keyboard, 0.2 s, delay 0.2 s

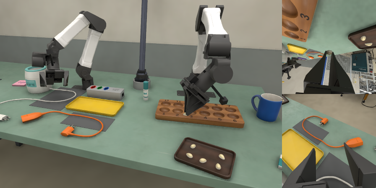R -382 337 848, 28 54 -79, -90 -14 -42, 75. L 171 372 655, -66 75 -6, 10 1 -99, 14. Camera 457, 0 42 91, 100 1 0

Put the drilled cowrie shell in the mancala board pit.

L> a15 f3 w38 l1 x1
